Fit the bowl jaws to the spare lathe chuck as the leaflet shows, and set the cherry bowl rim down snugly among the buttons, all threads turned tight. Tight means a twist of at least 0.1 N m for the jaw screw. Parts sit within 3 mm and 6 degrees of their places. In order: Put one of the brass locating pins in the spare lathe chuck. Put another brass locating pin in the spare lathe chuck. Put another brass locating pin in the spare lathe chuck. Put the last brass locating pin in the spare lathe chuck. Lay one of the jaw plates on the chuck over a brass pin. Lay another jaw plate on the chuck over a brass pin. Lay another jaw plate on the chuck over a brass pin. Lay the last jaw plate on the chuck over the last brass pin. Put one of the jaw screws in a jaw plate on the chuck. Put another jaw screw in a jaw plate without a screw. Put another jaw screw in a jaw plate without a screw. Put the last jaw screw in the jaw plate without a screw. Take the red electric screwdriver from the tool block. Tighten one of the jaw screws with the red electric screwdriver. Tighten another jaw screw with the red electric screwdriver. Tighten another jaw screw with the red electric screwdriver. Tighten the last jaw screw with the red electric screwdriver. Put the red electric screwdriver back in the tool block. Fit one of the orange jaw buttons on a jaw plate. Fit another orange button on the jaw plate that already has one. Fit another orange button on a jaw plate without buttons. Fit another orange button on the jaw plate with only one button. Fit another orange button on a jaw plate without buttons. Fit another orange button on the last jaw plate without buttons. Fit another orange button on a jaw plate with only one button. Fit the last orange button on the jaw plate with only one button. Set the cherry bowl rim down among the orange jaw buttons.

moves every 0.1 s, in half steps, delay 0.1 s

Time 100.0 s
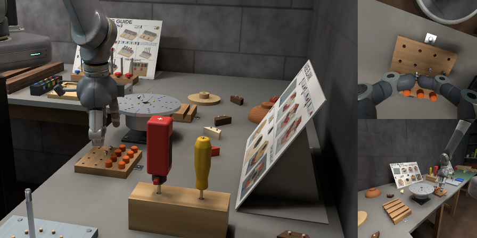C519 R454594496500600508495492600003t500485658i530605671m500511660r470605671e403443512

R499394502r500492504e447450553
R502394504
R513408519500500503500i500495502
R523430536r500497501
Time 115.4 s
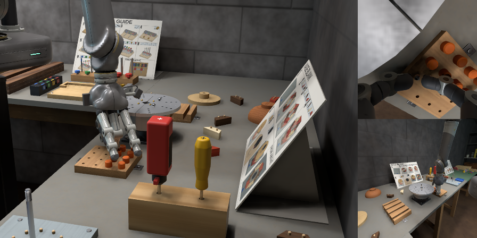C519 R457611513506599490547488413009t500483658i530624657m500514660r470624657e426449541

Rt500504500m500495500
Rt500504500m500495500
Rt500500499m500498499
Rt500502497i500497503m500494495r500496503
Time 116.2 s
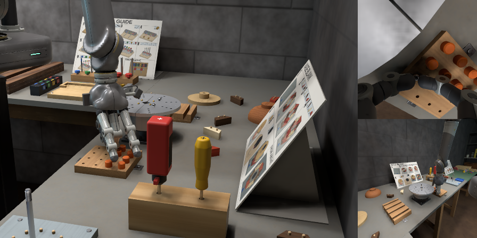C519 R457610513506599490547488413003t500484658i530618663m500511660r470617663e425449542

R500460503i500492506r500492505
R503446510i500492505r500492505
R510434524i500492505r500492505
R516424543i500493504r500493504
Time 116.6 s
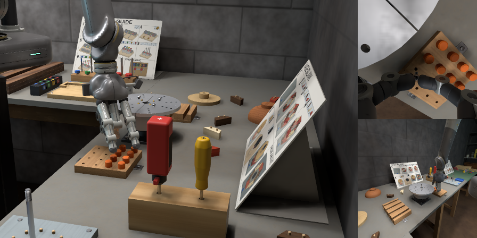C519 R458600515506599490547488413003t500484658i530608670m500511660r470608669e417441548

R520420558499502502500i500492504r500493504
R524422566500508503500r500493504
R528436571503524502500i500494503r500494503
R530460575508546503500i500494503r500494503
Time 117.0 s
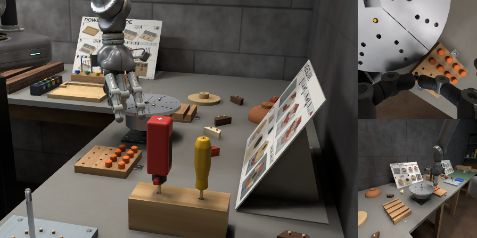C519 R462583528506599490542489410003t500484658i530600674m500511660r470599674e405434561

R528484571511558505500e506510546
R524504559510558503500
R518514540509542501500
R507518517504520501500
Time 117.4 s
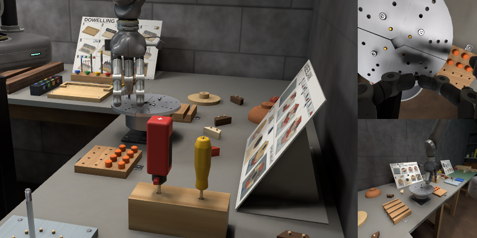C519 R468581543501600496503496400003t500484658i530595676m500511660r470595676e408437569

R502516504502506501500
R499510502
R499502502501500498500
hold
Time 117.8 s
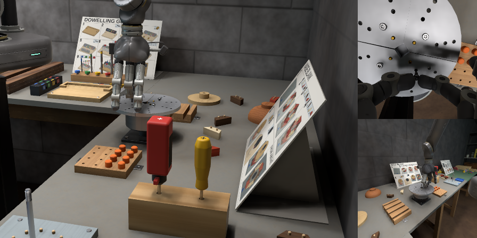C519 R468583544499600497497497400003t500484658i530595677m500511660r470595676e410438569

hold
hold
R501506498
R500510497
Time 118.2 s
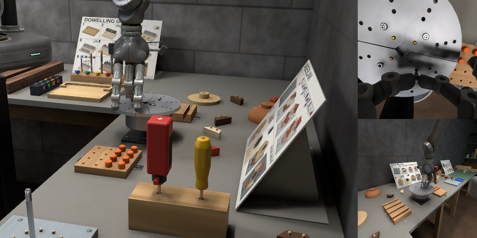C519 R468583544500600497497497400003t500484658i530595677m500511660r470595676e410438569

R501510498
R500510500
R500510500
R498512499
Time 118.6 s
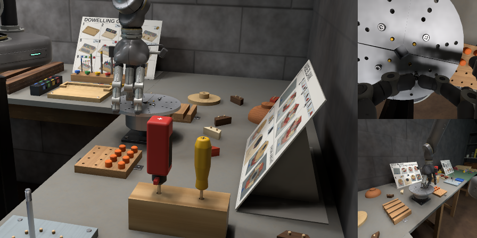C519 R468586544500600497497497400003t500484658i530595677m500511660r470595676e412439569

R498512499
R500510500
hold
hold
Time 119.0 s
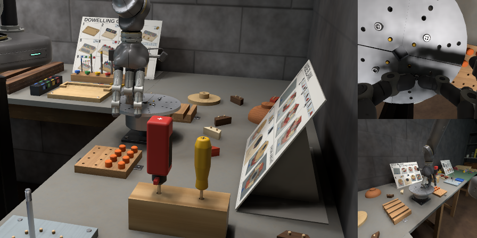C519 R468588544500600497497497400003t500484658i530595677m500511660r470595676e413440569

Rt500503498m500495498
Rt500501500m500499500
Rt500498500m500501500
Rt500497500m500503500
R500502500t500495500m500505500
Rt500495500i500509496m500507500r500509496
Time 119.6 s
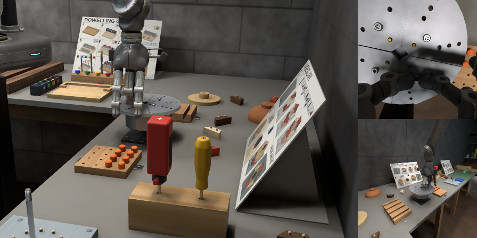C519 R468588544500600497497497400008t500482658i530595677m500513660r470595676e413440569

Rt500498500i500517491m500505500r500517491
Ri500521487r500517490
Ri500518487r500516489
Ri500512491r500514490
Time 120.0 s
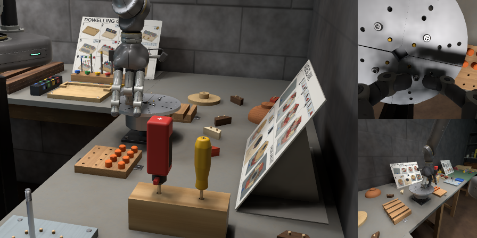C519 R468588544500600497497497400015t500480658i530613667m500518660r470611668e413440569

R500492500i500509493r500511492
R500478500r500506495
R500462500r500502498
R498452499i500501499r500501499
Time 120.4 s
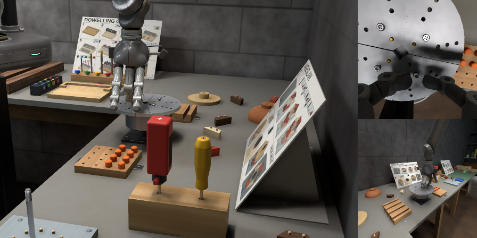C519 R468583544500600497497497400015t500480658i530624658m500518660r470622660e410438569

R500454500r500504496
R500460500r500504496
R500472500499500502500
Ri500502498r500504496
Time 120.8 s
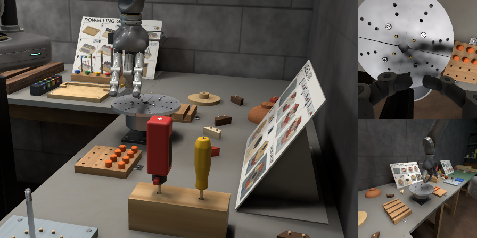C519 R468574544500600497497497400015t500480658i530623658m500518660r470622660e403434568

Rr500503497
hold
hold
Rt500497503i500501499m500503503r500502498
Rt500483514i500494505m500518513r500494504
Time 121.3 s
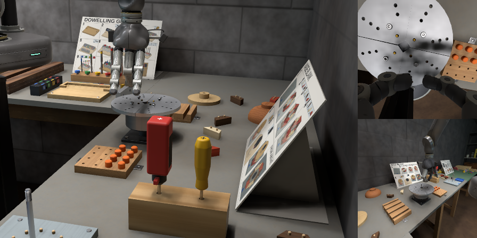C519 R468574544500600497497497400016t500480658i530623659m500518660r470621660e403434568

Rt500459521i500481513m500544520r500488509
Rt500442516i500479514m500558515r500480512
Rt500444505i500477512m500552504r500479511
Rt500466498
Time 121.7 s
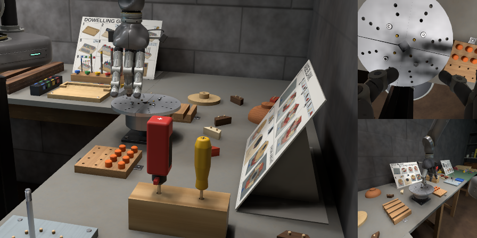C519 R468575544500600497497497400111t500435680i530600675m500569682r470601675e403435568

Rt500481495i500494501m500514497
Ri500499499r500499499
hold
R504496488499502502500t500506499i500492500m500492500r500492500
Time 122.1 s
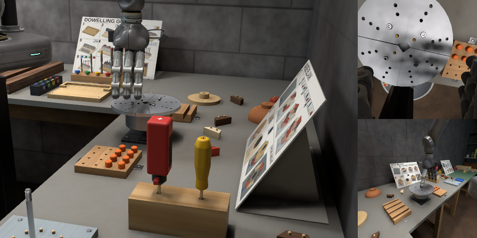C519 R468574544500600497497497400153t500409676i530590678m500590678r470590678e403435568

R508492469499506504500t500511500i500488500m500488500r500488500
R515486444499510509500t500511500i500488500m500489500r500489500
R521480422498512513500t500509499i500489499m500490499r500490499
R524476404497514515500t500507499i500489499m500490499r500490499
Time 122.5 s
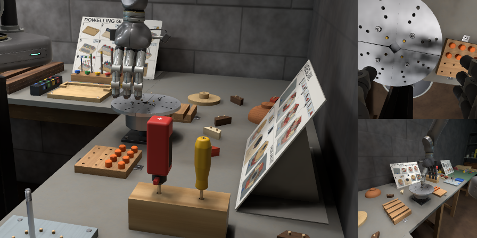C519 R470573537496600496493496400137t500418676i530578678m500579679r470579679e406436567

R527474394496516517500t500507500i500489500m500489500r500489500
R528474389495516514500t500506500i500487500m500488500r500488500
R529472388495514511500t500507500i500487500m500488500r500488500
R527470387496514509500t500508500i500488500m500488500r500488500
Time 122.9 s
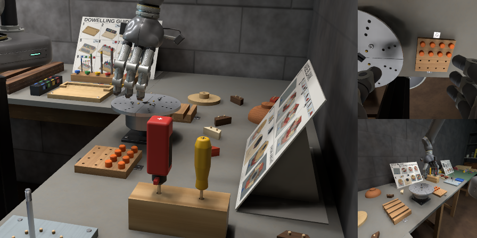C519 R476566511483598495480491402113t500427676i530562678m500563678r470564678e421445559

R528470385497514508500t500509500i500487500m500488500r500488500
R528470385498512503500t500510499i500488500m500488500r500488500
R528470385501510498500t500510500i500490500m500488500r500488500
R525472385502506494500t500511500i500495500m500495500r500495500
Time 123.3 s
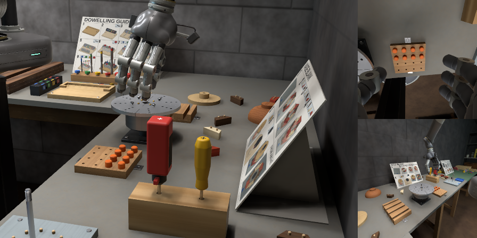C519 R483559485478597495471489405089t500437676i530547678m500549678r470549678e431453546

R525472385501504491500t500511500i500497500m500495500r500495500
R526472388503502490500t500511500
R523474389503500485500t500511500m500498500
R523476389503496482500t500502500i500497500m500498500r500497500
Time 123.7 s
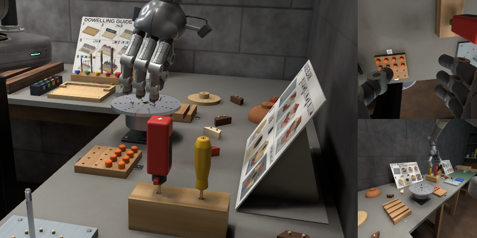C519 R488553463483598498468492406073t500447676i530543678m500543678r470544678e434460533

R522480390502492480500t500502500i500499500m500499500r500499500
R518492402501490481500t500502500i500499500m500499500r500499500
R516508423500492486500t500507499i500498500m500497500r500498500
R512520452500494490500t500501500i500500501m500499500r500500499
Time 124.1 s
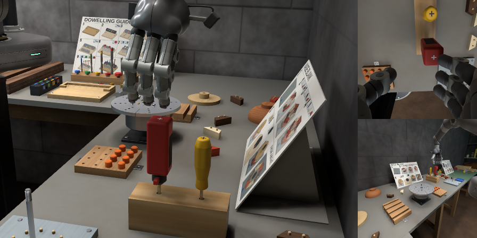C519 R493549439495600500472499404067t500452676i530542678m500542678r470542678e433468514

R506522477t500502500i500501500m500501500r500501500
R503516495
R503508500500500497500
hold
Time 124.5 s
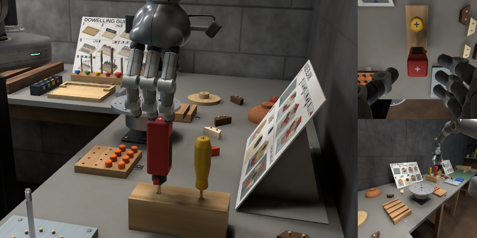C519 R494554432499600500475500403064t500455676i530542678m500542678r470542678e433473508

R500502500
hold
hold
hold
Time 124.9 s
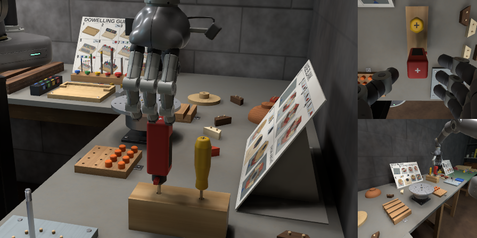C519 R495554432500600500475500403064t500455676i530543678m500542678r470542678e433473508

R500514500500494500500
R499530502500490500500
R499550502500492500500
R500562500
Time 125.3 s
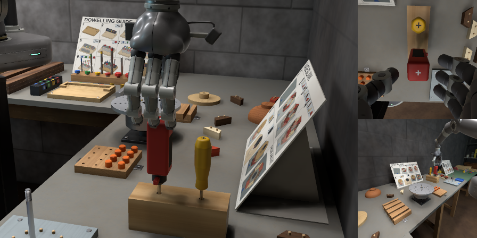C519 R495559432500600500479500402064t500455676i530543678m500542678r470542678e433474508

R500562500
R500554500e512518504
R500538500
R500526500t500504500i500496500m500496500r500496500
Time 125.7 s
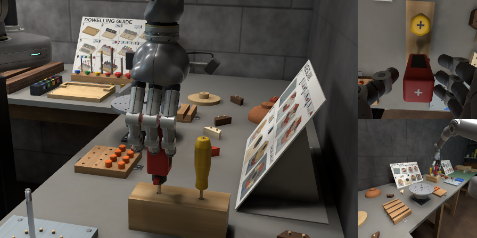C519 R495571432500600501480500402064t500455676i530543678m500542678r470542678e435478507

Rt500512500i500488500m500488500r500488500
R498502499t500512500i500488500m500488500r500488500
Rt500512500i500488500m500488500r500488500
Rt500503500i500499500m500498500r500498500
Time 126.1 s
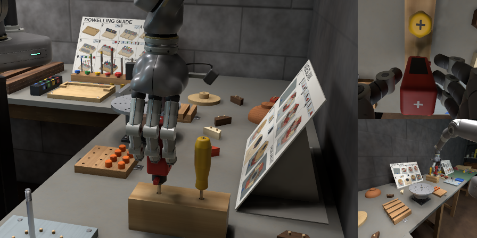C519 R495574432500600500480500402044t500465676i530532678m500532678r470532678e436479507

Rt500511497i500495499m500494499r500495499
Rt500519493i500491497m500489496r500491497
Rt500525490i500487496m500485495r500487496
R499496502t500521492m500483495
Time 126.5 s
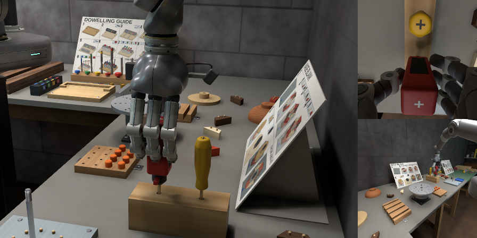C519 R495574432500600500480500402037t500472675i530524676m500532678r470524676e436479507

R500482500t500521493i500492499m500479495
R500464500t500519493i500495499m500477494r500498500
R500442500t500518494i500497500m500476494
R499428502t500516495i500499500m500481496r500499501
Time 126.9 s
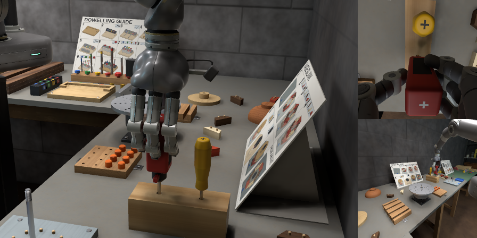C519 R495570432500600500480500402036t500474674i530519676m500533679r470519675e435477508

R499420502t500514495m500483496r500500501
R499422509t500512496i500500501m500483496r500501500
R497432528500498500500t500510497m500484496r500501500
R497442549500496500500t500508497i500501500m500485496r500502500
